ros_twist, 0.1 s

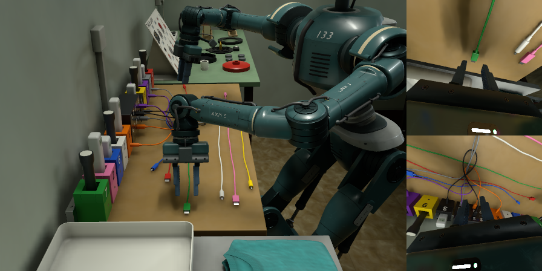R 402 -317 180, 21 3 -98, -15 99 -1, 26. L 558 157 54, 13 32 -94, -94 35 -1, 34. Base. Camera 835 1015 638, -32 -84 -43, -93 36 -2

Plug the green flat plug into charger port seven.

right_twist: {linear: {x: 0.000, y: 0.000, z: 0.000}, angular: {x: 0.00, y: 0.00, z: 0.00}}
right_gripper: {position: 0.026}
left_twist: {linear: {x: 0.004, y: 0.005, z: -0.111}, angular: {x: 0.03, y: 0.05, z: -0.08}}
left_gripper: {position: 0.026}
cmd_vel: {linear: {x: 0.000, y: 0.000}, angular: {z: 0.00}}
